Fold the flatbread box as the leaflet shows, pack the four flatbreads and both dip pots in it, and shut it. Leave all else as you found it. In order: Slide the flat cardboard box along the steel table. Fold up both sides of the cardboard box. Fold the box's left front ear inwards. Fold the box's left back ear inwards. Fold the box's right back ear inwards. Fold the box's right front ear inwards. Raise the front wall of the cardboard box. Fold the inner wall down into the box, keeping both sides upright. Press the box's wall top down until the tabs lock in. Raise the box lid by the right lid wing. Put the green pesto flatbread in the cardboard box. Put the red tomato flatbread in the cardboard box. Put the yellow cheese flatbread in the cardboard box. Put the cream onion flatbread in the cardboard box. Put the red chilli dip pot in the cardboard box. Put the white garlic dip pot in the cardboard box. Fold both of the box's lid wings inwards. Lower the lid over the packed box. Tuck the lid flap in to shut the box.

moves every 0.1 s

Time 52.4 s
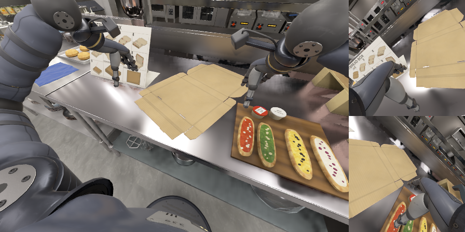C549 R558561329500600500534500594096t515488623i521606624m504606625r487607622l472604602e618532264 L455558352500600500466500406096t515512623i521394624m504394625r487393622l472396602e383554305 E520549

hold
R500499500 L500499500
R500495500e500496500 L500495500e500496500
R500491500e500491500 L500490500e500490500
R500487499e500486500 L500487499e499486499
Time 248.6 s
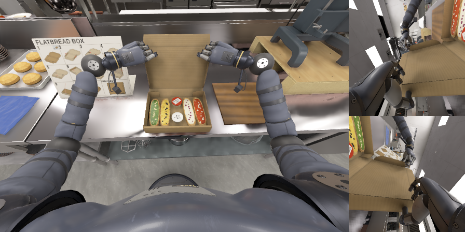C557 R533575378462536585410463475029t515517606i516578607m506544574r490540567l479539560e600605284 L471574377535535587410537521029t514484607i516421608m506456574r490460566l478461560e403603282 E496557

hold
Lt501499499
L503501499t502499499
Rt501499501i499502503 Lt502502502i499498503
R496499495500498503500t501493511i499510515 L503499496500503497500t502508512i499490515
R497497491501496506500t501484518i499516517 L503497492501505494500t502517518i500482517
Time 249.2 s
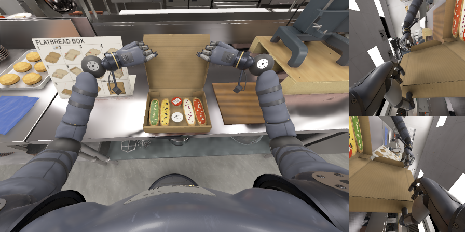C557 R533574378460535585411462474036t514512610i515583614m506544574r490540567l479539560e599606283 L471574377537534586411539523037t514489611i515417615m506456574r490460566l478461560e403604281 E496557

R498495485502493510500t500484514i500512511 L501495486502507490500t498515514
R498493480503491514500t500494507i500507503 L500494481503508487500t504505506
R499493478504491516500t505502502i500502501 L500494479504509485500t507498502
R501494477504492516500t508506502 L499494478504509484500t509494501
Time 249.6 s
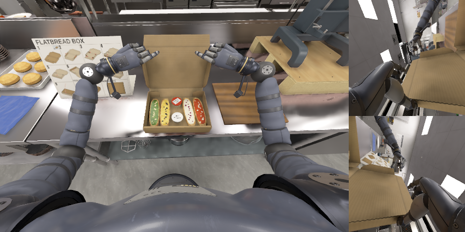C557 R532571370446523581423448463062t510493623i515597625m506544574r490540567l479539560e596612278 L472571369551522583422552534062t512507624i515403626m506456574r490460566l478461560e406611275 E496557

R501496478503494515500t508508501 L499495478504507485500t508493501
R501498480503495514500t507510501 L499498480504505487500t507492501
R501500480503496514500 L499501480503504487500
R501502480503497514500t505509502 L499502480503503486500t505491501
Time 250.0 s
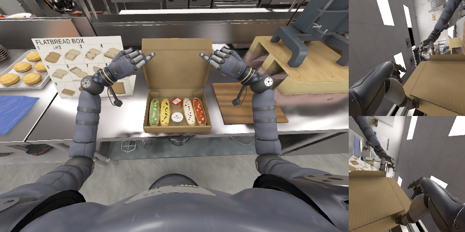C557 R533569361438507578437436456059t514496624i515597626m506544574r490540567l479539560e588620270 L471569360559507580436564542061t516506624i515403626m506456574r490460566l478461560e413619267 E496557

R502504479502498514500 L498504479503502486500
R502505478502499515500t505508502e476517473 L499506479503502485500t505492502
R502506479503499515500e473516473 L499507479503501485500e526516474
R502507480503500515500e471514474 L499507480503501485500t505493502e521513473
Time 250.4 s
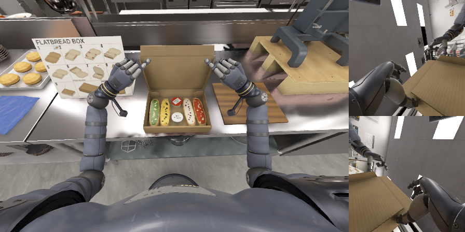C557 R535571352438492578451427453058t512497624i515597626m506544574r490540567l479539560e579627259 L469570351560491580450573546058t514503624i515403626m506456574r490460566l478461560e423627256 E496557

R502508481502500515500e476511474 L498508482502500486500e517510475
R501508482502500513500t507506501e483507475 L499508483502500487500e519509477
R501507485502500512500t508506501e485506479 L500507485502500488500t507495501e521507481
R501506488501500510500 L500506488502500490500t507496501
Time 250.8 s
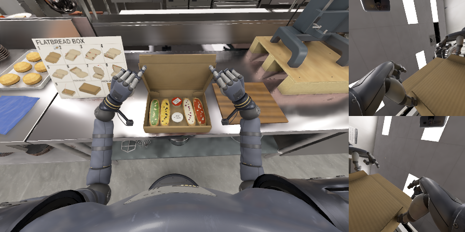C557 R536573344442479578464420452056t511499624i515597626m506544574r490540567l479539560e571631248 L468573343556479580463580547056t513501625i515403626m506456574r490460566l478461560e430631246 E496557

R500505491501500508500t508504501 L500504492502500493500t508497500
R500503494501500506500t509503501 L500503495501500495500
R499502497 L501502497501501496500t508498500
Rt509503501
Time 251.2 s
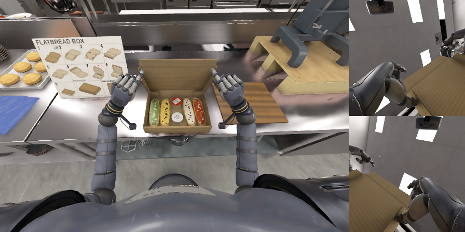C557 R537574341444474579469419451056t512499624i515597626m506544574r490540567l479539560e567632244 L468574340553474580468581548056t513501624i515403626m506456574r490460566l478461560e434632242 E496557

Rt509503501 Lt508498501
Rt509502501 Lt508498501
R500501500500499502500t510502501
R501502498498497505500t510501501 L499502499498503496500t509499501
R503503497495494509500 L497503497495506492500
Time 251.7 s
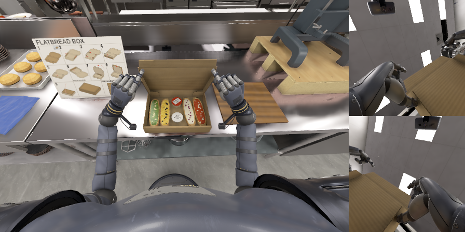C557 R537574341444474579470418451056t512499625i515597626m506544574r490540567l479539560e567632244 L468574340554473580469582548057t513502624i515403626m506456574r490460566l478461560e435632242 E496557

R506505494491490513500 L494505494491510487500
R508507492487487517500t510501500 L492507492488513482500
R509509491486487517500 L492509492486514482500t509499500
R508510491486488515500t511500500 L493510491486513485500
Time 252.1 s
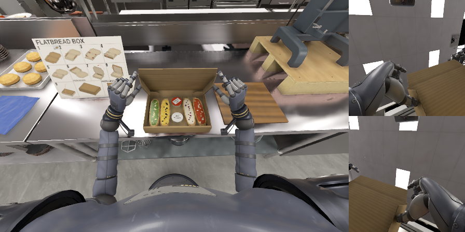C557 R540577337436475573496407464056t513499625i515597626m506544574r490540567l479539560e566632239 L464577336561474575496593536057t514501625i515403626m506456574r490460566l478461560e436632237 E496557

R504511491488489509500e510498484 L496511492489511492500e491499486
R501510492490491500500t510499500 L500511493491509499500t509501500e481498489
R498510493492489491500t509499500e531493496 L503510494491512509500t509502500e468495497
R497510495492484483500t506499500e539490508 L505509494492516517500t507502500e457491508
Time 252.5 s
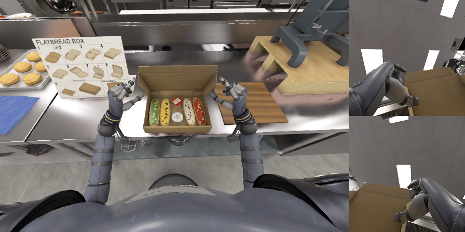C557 R540582333426487565500402480057t522498625i515597626m506544574r490540567l479539560e575630234 L464582333573487567499598520057t521502625i515403626m506456574r490460566l478461560e427631232 E496557

R496509496493481478500t495499500 L505509496493519522500t496501500e446484518
R495509497494480476500t492499500 L505509497493520524500t493501500e442477526
R495508497495481477500 L505508497494518523500e448474528
R495507497496484479500 L506508497496516521500
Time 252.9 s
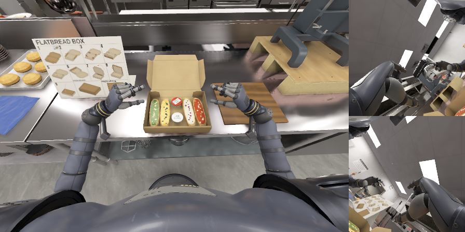C557 R537587331411521541470406484058t516497625i515597626m506544574r490540567l479539560e597621243 L468587330588521544470594515059t516503625i515403626m506456574r490460566l478461560e404622242 E496557

R493507496498486479500 L507508497498515521500
R492508495501486478500 L507508496500514522500t499500500
R493509495503487477500 L507508495502513523500
R493509494504488477500 L507509494503512523500
